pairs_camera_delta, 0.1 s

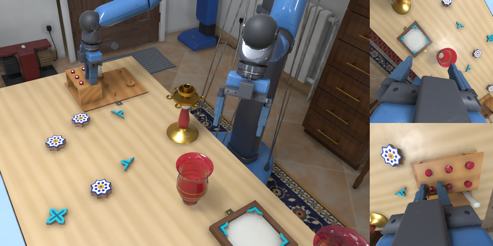R -359 -172 1315, -16 79 59, -56 -56 60, 30. L 128 5 829, -17 92 35, -96 -24 17, 94. Base. Camera 843, 7 -76 -64

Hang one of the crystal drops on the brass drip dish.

R: position x=+0 y=+0 z=+0 grip=-3 | L: position x=+0 y=+0 z=+0 | base forward=+0 left=+0 turn_left=+0.0
